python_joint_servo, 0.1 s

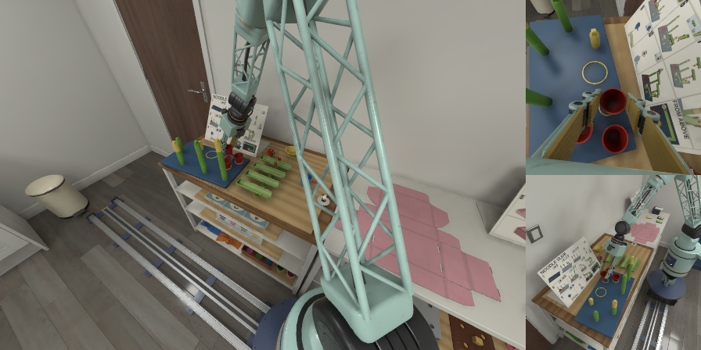R joints -1 36 109 54 14 -73, 908 82 111, 45 20 -87, 41 -91 0, 53. Torso joints 31. Base. Head -20 43. Camera 58 182 666, 69 -25 -68, -34 -94 0
arm.servo_j([-0.021, 0.620, 1.898, 0.939, 0.237, -1.276])
arm.gripper.move(0.053)
torso.move(0.031)
base.move(0.000, 0.000, 0.000)
head.move(-0.348, 0.752)

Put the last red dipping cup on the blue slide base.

arm.servo_j([-0.018, 0.631, 1.899, 1.017, 0.234, -1.371])
arm.gripper.move(0.049)
